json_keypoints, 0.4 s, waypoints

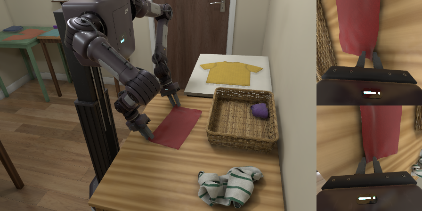R 233 -101 22, 50 4 -86, 86 -17 49, 21. L 294 197 22, 44 -23 -87, -86 17 -48, 21. Base. Camera 621 -984 820, -29 79 -54, 95 30 -8
{"right": {"points": [173.2, -105.7, 125.3, 215.9, -97.4, 11.6, 250.9, -104.4, 31.6]}, "left": {"points": [241.0, 224.8, 125.8, 276.1, 200.7, 11.7, 311.7, 193.6, 31.7]}, "base": [0.0, 0.0, 0.000]}

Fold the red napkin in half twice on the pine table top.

{"right": {"points": [164.3, -104.6, 125.2, 206.1, -95.7, 11.2, 241.9, -102.9, 31.4]}, "left": {"points": [231.9, 226.3, 125.2, 266.6, 202.4, 10.9, 302.6, 195.0, 31.1]}, "base": [-0.1, 0.0, 0.000]}
